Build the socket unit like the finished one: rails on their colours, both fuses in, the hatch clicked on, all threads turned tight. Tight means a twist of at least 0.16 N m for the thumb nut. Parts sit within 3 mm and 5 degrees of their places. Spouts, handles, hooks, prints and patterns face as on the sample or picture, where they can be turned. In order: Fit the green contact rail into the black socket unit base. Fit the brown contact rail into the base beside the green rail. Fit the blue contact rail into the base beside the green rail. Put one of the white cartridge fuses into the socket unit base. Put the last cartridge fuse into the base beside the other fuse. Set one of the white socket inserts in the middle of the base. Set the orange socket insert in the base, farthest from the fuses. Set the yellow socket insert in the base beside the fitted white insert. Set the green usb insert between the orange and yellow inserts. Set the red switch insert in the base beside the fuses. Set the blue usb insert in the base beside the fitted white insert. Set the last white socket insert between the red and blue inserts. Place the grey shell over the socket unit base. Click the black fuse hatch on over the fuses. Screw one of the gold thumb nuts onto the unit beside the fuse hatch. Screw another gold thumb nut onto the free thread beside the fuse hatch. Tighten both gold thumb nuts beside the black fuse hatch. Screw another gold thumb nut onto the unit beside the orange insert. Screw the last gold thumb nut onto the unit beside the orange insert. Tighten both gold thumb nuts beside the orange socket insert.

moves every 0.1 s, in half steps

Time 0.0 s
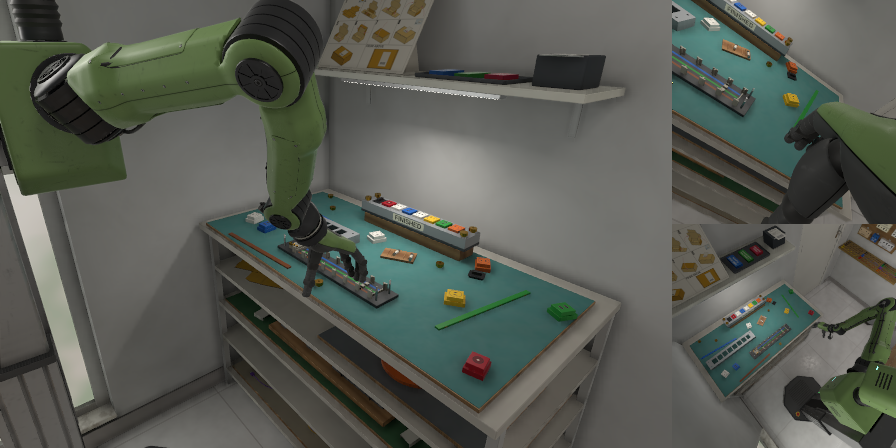C523 R498612436500600500579500561096t515488623i521606624m504606625r487607622e482504378

hold
Rm500498500
Ri498500500m500481499r500489501
Ri496500500m500456485r500458494
Ri495500500m502445462r502437467
Rm502459456r503449447
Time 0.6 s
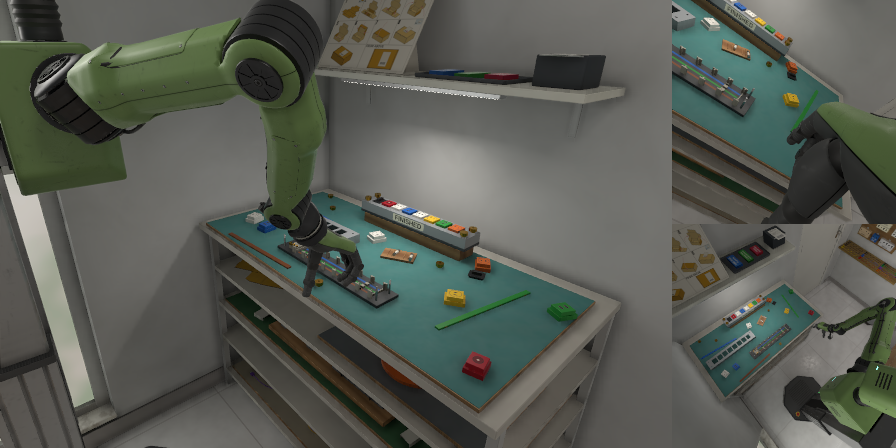C523 R498612436500600500579500561076t515488623i517605624m505553599r488550603e482504378

Ri498500500m502482469r502478457
Rr501496479
Rm500499494r500499493
Rt500501500i500499500m500500495r500500495
R502496498502504498500t500509501i500491501
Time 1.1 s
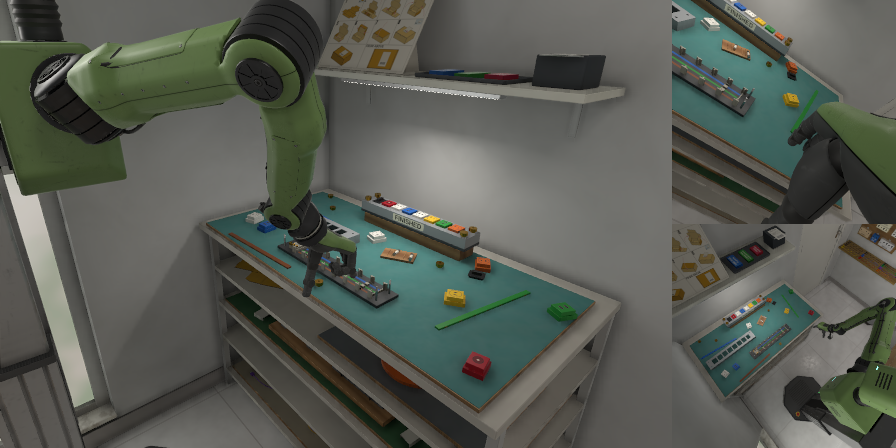C523 R498611436500600500579500561070t515489623i516604624m506543575r490540567e482504378

R507488493504510491500t500513501i500489501
R515484483506518487500t500514499i499485495
R523486471507524484500t500512493i500486489
R530488464507528484500t500513486i501486483
R534490461507530484500t500511485i501489488
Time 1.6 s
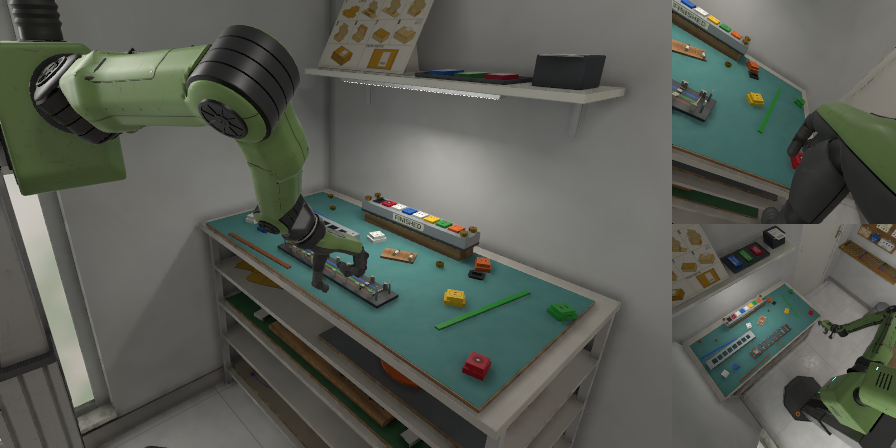C523 R505608430513599505589486543035t516512614i516579611m506544574r490540566e475511365

R535492459508532486500t501512489i501490494
R537494459508532486500t501512495i501490499
R539494458510532488500t501509498i500494500
R539494458510532488500t501503499i501495500
R536496461510532488500t500501500i500499500
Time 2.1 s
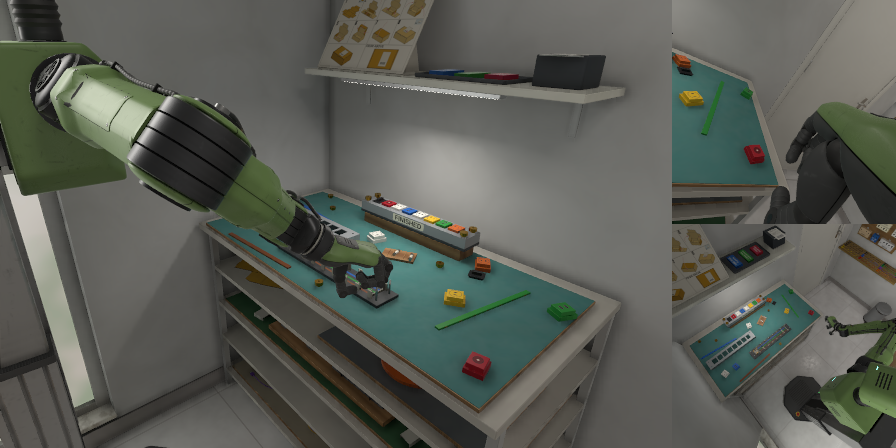C523 R516606418527596507595473513017t517524607i517568608m506543574r490540566e464526352

R534496463508532490500t500501498i501493497m500500499r500500498
R530498466508532490500t500501500i500498500m500500501r501500500
R529498470509534492500t500502499i500498499m500500501r501500500
R526498475509534494500t501510498i501492497m500500498r500500499
R526496477509534494500t501502500i500501500m500501500r499500500
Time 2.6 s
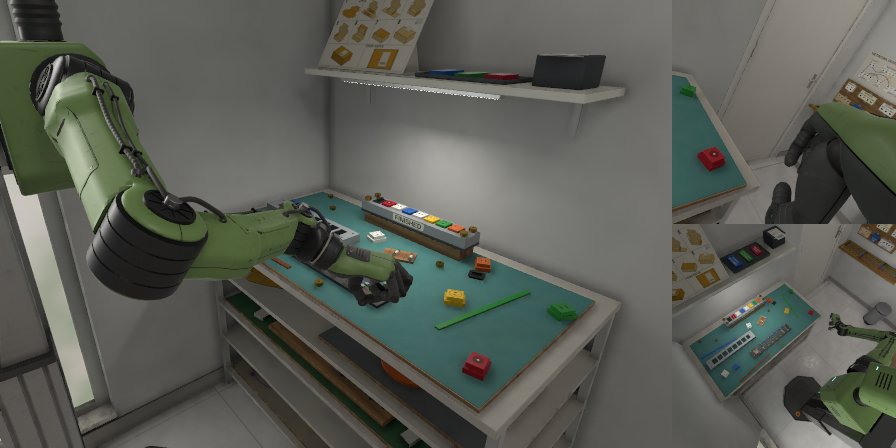C523 R523606410535593505592466480007t517530605i518561606m506543573r490540565e452547347

R525496479508534497500t501504499i501497499m500500499r499500499
R523496480506534499500t500497501i499505502m500500502r500500501
R521496480506534501500m500500501
R521496480506534501500
R521498482507534503500t500499501
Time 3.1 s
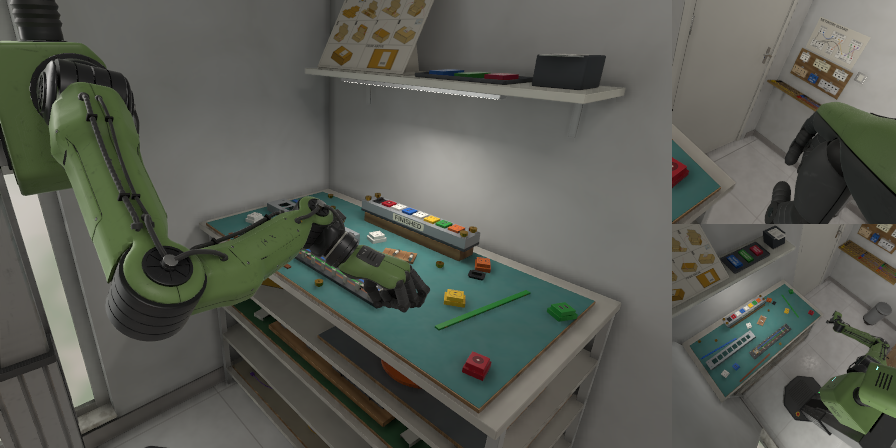C523 R529606404536593500580469449012t517528606i517566608m506544574r490540566e449565355

R519498482505534505500
R519498482505534507500
R519498480505534507500
R517498481506534509500
R517498481504534509500
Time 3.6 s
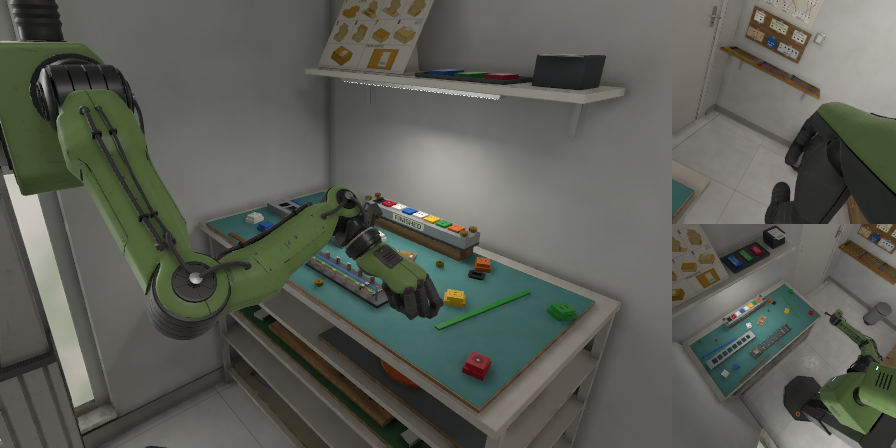C523 R534606399528596494562478425012t518528607i517566608m506544574r490540566e453575367

R519498480504532511500
R521498480506532511500
R523500480506532511500
R522500478506532513500
R524500475506532513500
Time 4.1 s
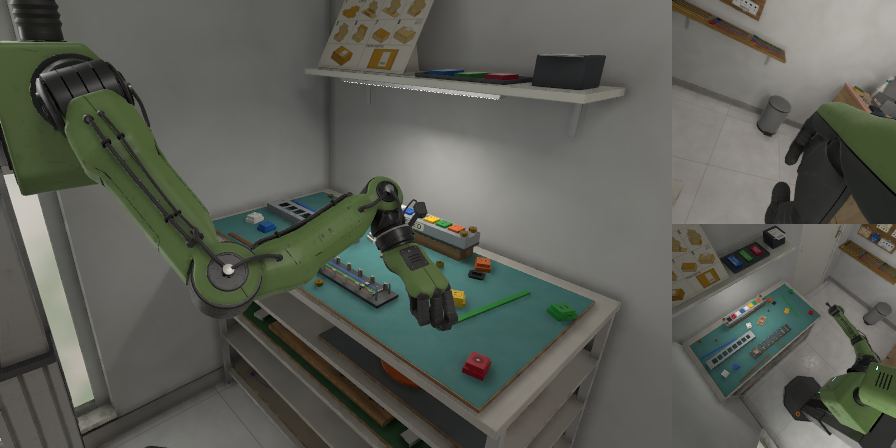C523 R540607394514599493538488408012t518528607i517566608m506544574r490540566e461577379

R527500471506532513500
R532502466506530513500
R536504461508528513500
R534506463510524508500
R527508471507516503500
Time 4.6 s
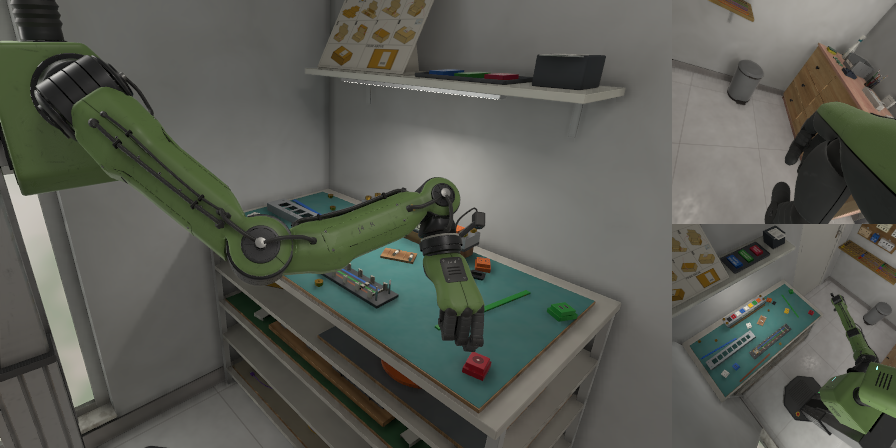C523 R549608385502600499514499401012t518528607i517566608m506544574r490540566e472570389

R515508481504508501500
R504502491
hold
R498498500500500498500
hold
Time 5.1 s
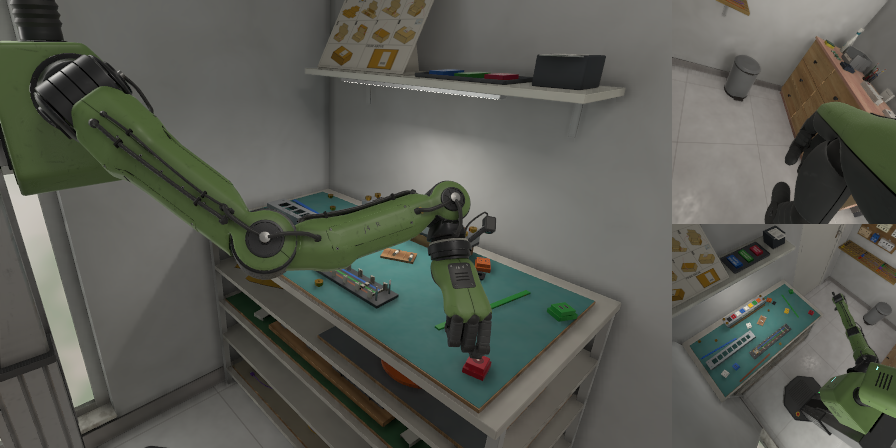C523 R550609383502600500511500401012t518528607i517566608m506544574r490540566e474569391

R500500500
B504500498
B514500494
B529500488
B542499483
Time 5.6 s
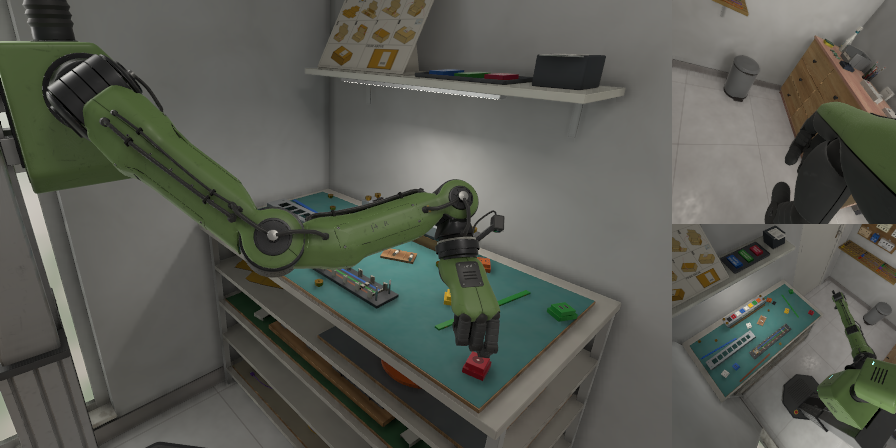C523 R554608384503600500509500400012t518528607i517566608m506544574r490540566e478569392

B551499479
R504504501 B557499478
B560499477
B559499475
R500500500500500500500 B553499478
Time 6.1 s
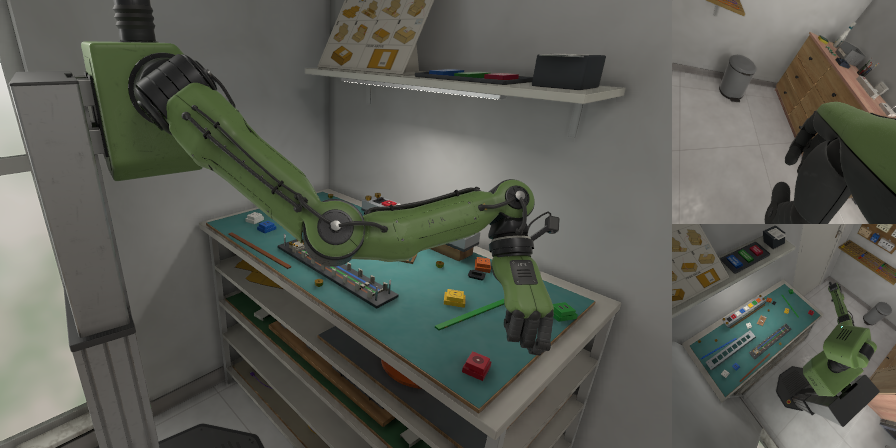C523 R575609386502600500500500400012t518528607i517566608m506544574r490540566e499569401

B545499482
R496498501 B534499486
B520500492
R493496497 B507500500
B500500510
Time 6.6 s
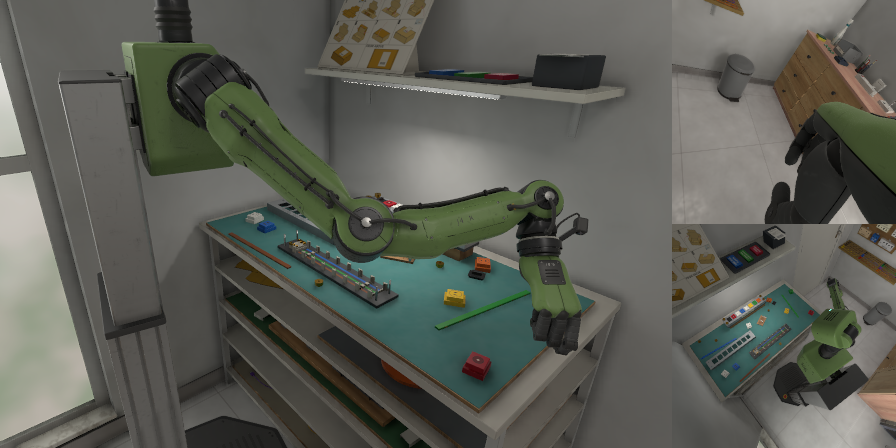C523 R584609387502600500497500400012t518528607i517566608m506544574r490540566e510569404

B499500523
R501498504 B500500537
B500500550
R503502508 B500500560
B500500567
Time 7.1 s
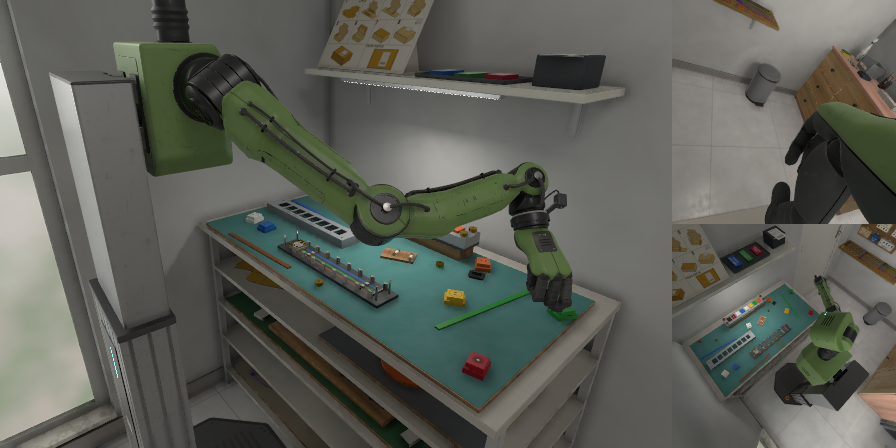C523 R595609418502600500514500401012t518528607i517566608m506544574r490540566e518569420

B500500571
B500500573
R500500502500500500500 B500500572
B500500568
B500500561
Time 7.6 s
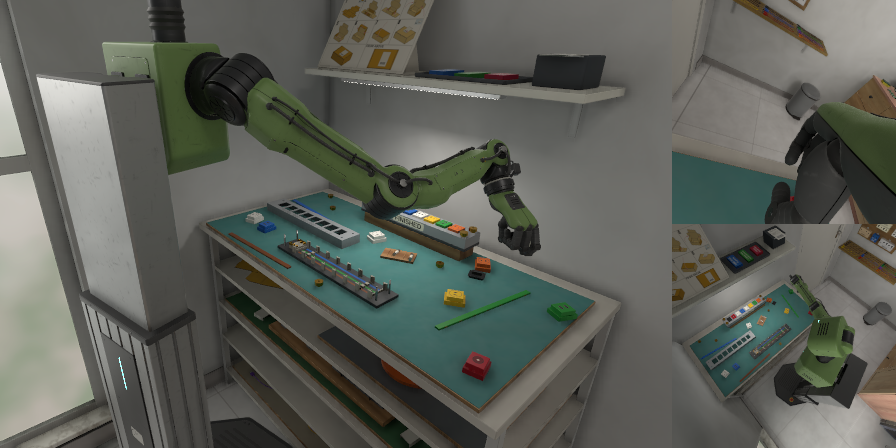C523 R601609469502600501540500408012t518528607i517566608m506544574r490540566e526569450

B500500552
R500498498 B500500540
B500500527
R502500498 B500500513
R501500496
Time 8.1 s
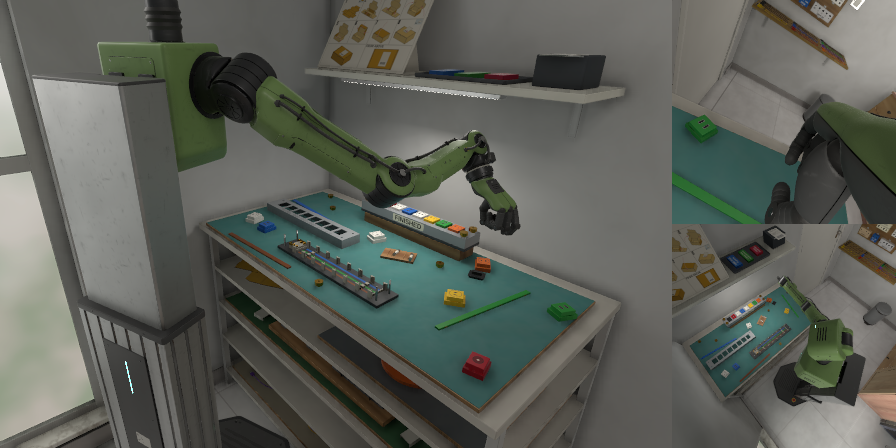C523 R600609490502600501550500413012t518528607i517566608m506544574r490540566e528569466

hold
hold
hold
hold
R500502500500500500500
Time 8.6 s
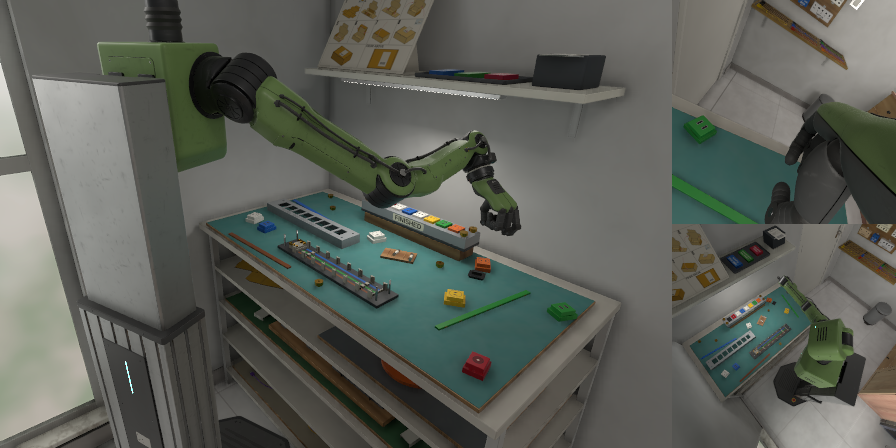C523 R600609489502600501550500413012t518528607i517566608m506544574r490540566e528569466

R500508500e500508500
R498518500e500520500
R498530500e500532500
R500540500e500538500
R500550500e498542500
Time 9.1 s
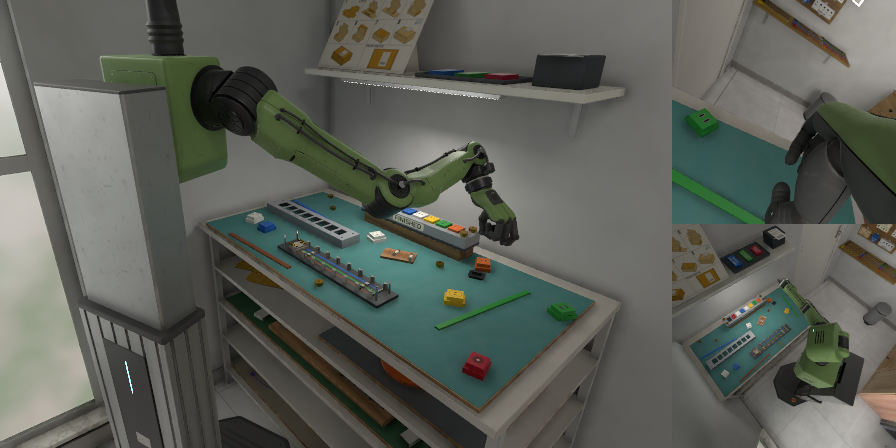C523 R600617489502600501550500413012t518528607i517566608m506544574r490540566e527575466

R500548500e498542500
R500542500e500540500
R500538500e500540500
R500538500e500540500
R500540500e500542500
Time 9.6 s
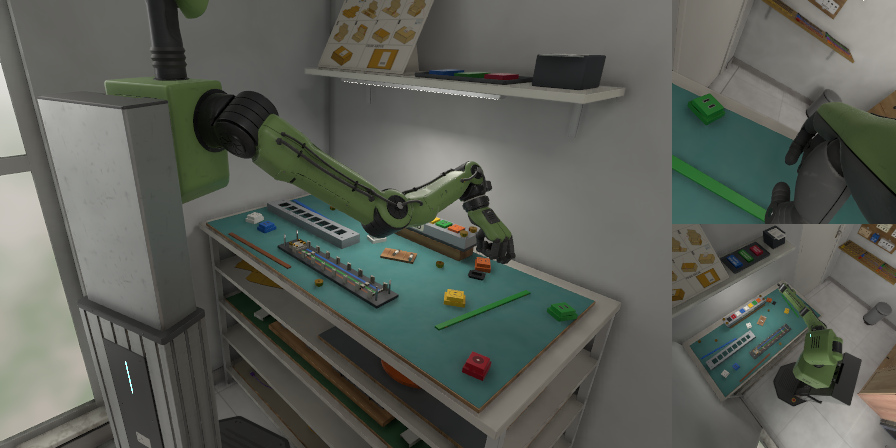C523 R600629489502600501550500413012t518528607i517566608m506544574r490540566e527586466

R500542500e500542500
R500542502e500542500
R500540502e500542500
R498542500e500544500
R500540500e500542500
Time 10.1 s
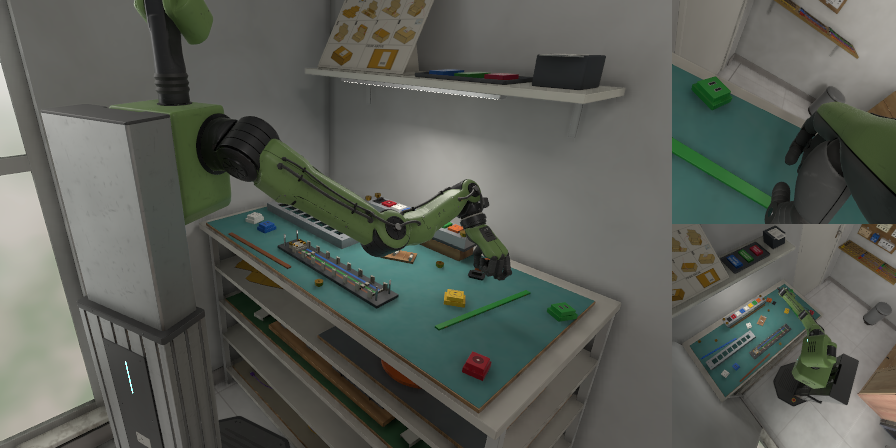C523 R600640489502600501550500413012t518528607i517566608m506544574r490540566e527598466

R500542500e500542500
R500542500e500542500
R498542500e500542500
R500536500e500540500
R500530500e502538500
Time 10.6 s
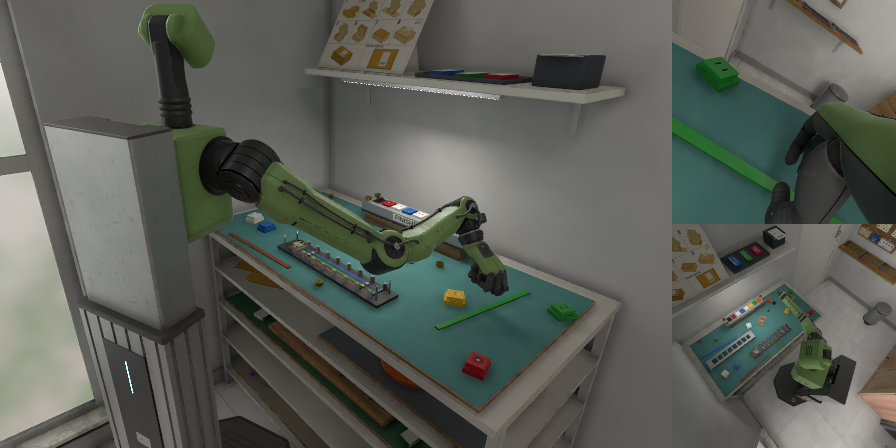C523 R600651489502600501550500413012t518528607i517566608m506544574r490540566e527609466

R500518500e502526500
hold
hold
R498500500
hold
hold
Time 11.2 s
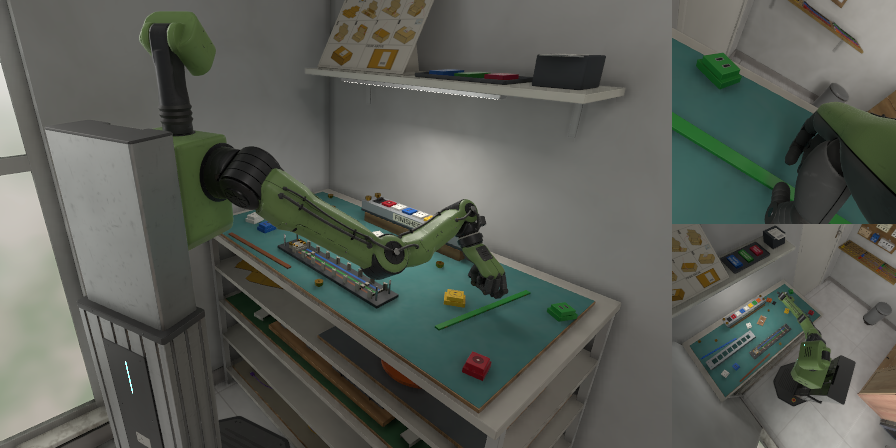C523 R600653489502600501550500413012t518528607i517566608m506544574r490540566e528613466

R500508490498502502500
R499516482497504507500
R499522482497502505500
R500526490498500502500
R499530494500500500500
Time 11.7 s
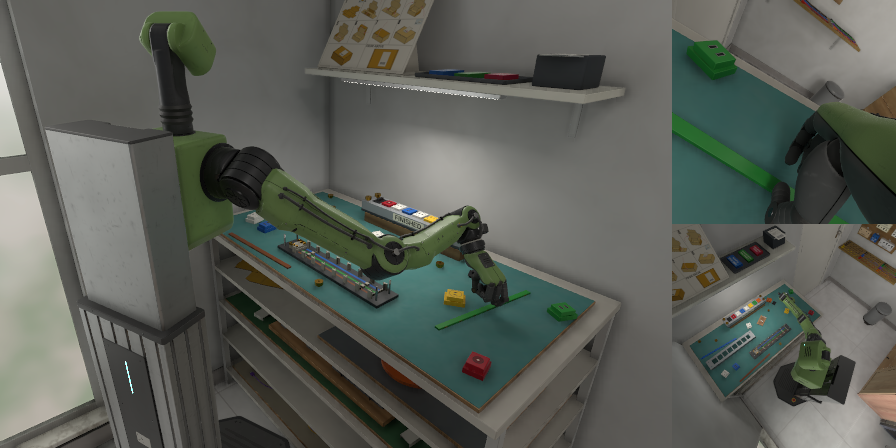C523 R600657486499600499548499413012t518528607i517566608m506544574r490540566e527613465

R500530498
R498530500502500498500
R498526500
R500516500502500498500
hold
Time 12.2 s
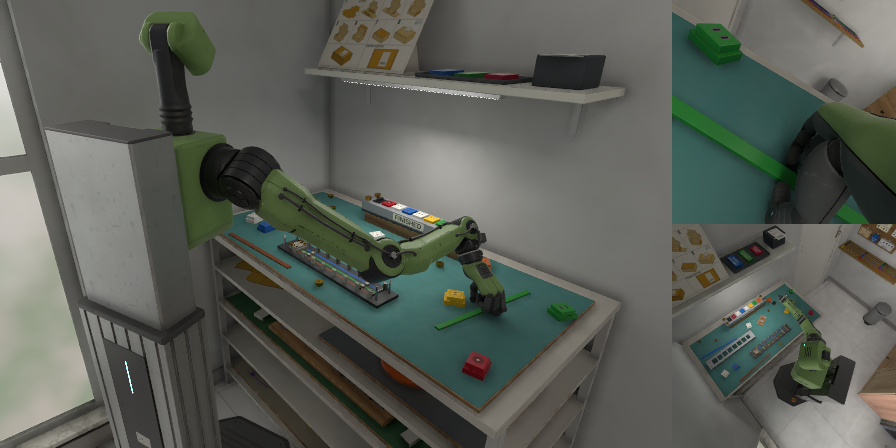C523 R600664486500600500548500412012t517528606i517566607m506544574r490540566e526615465

hold
Rt500504500i500496501
Rt500505500
hold
Rt500501500i500495500
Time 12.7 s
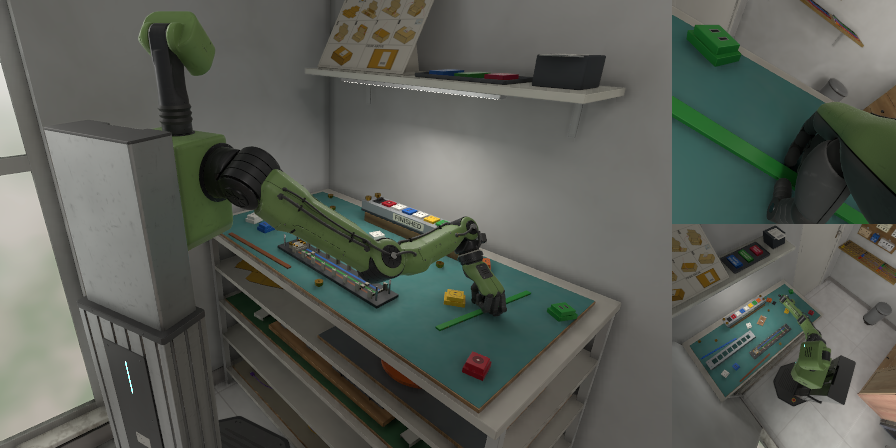C523 R600664485501600500548500412007t517532606i518564608m506544574r490540566e526615465

Rt500497500
Ri501495500
Ri500495500
hold
Ri500495500
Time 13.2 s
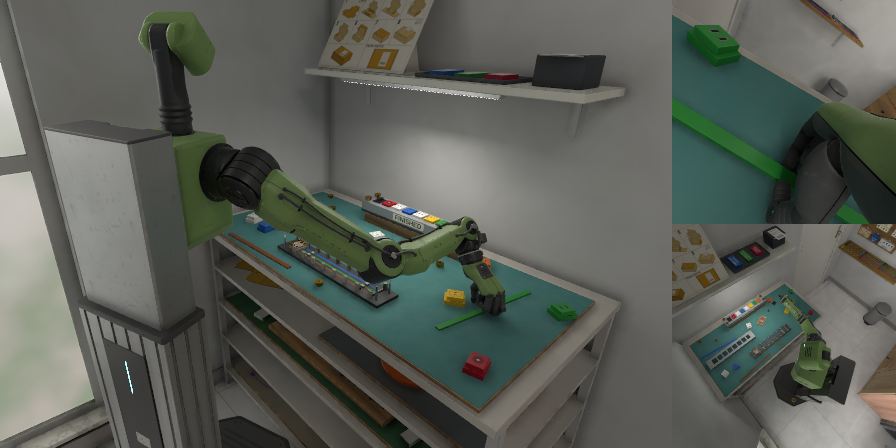C523 R600664485501600500548499412007t517529606i518560607m506544574r490540566e526615465

hold
Ri500495500
hold
Ri500495500
Rt500502499i500499499
Rt501506498i501496498m500500498r500500498
Rt501509497i501493496m500500497r500500497
Rm500500497
